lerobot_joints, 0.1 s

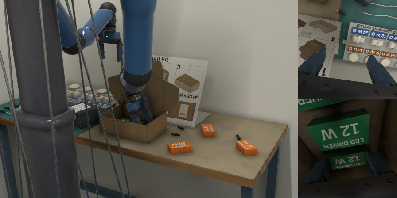R joints -40 14 64 -15 -91 132, 404 -16 26, 0 -34 -94, 100 0 0, 78. L joints 8 30 83 0 -113 -8, 597 288 257, 0 0 -100, 0 100 0, 94. Torso joints 818. Base. Camera -847 -801 670, 81 49 -33, 51 -86 -3
{"right_j1.pos": -40.4, "right_j2.pos": 13.9, "right_j3.pos": 63.9, "right_j4.pos": -15.0, "right_j5.pos": -91.1, "right_j6.pos": 131.8, "right_grip.pos": 83, "left_j1.pos": 7.9, "left_j2.pos": 30.4, "left_j3.pos": 82.9, "left_j4.pos": 0.0, "left_j5.pos": -113.3, "left_j6.pos": -7.9, "left_grip.pos": 100, "t1.pos": 818.4, "forward.pos": 0.0, "left.pos": 0.0, "turn_left.pos": 0.0}

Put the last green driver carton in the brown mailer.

{"right_j1.pos": -40.5, "right_j2.pos": 13.7, "right_j3.pos": 64.1, "right_j4.pos": -15.0, "right_j5.pos": -91.1, "right_j6.pos": 131.9, "right_grip.pos": 94, "left_j1.pos": 7.9, "left_j2.pos": 30.4, "left_j3.pos": 82.9, "left_j4.pos": 0.0, "left_j5.pos": -113.3, "left_j6.pos": -7.9, "left_grip.pos": 100, "t1.pos": 818.3, "forward.pos": -0.1, "left.pos": 0.0, "turn_left.pos": 0.0}
